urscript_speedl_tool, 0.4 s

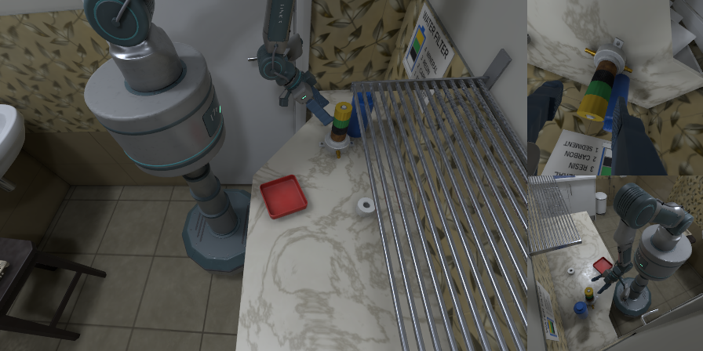R 142 620 691, 66 75 8, -11 0 99, 76. Camera 798, -8 83 56, 100 10 0

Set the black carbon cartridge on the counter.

speedl(in_tool([0.081, -0.003, 0.045, 0.01, -0.49, 0.00]), a=5)
rq_move(41)
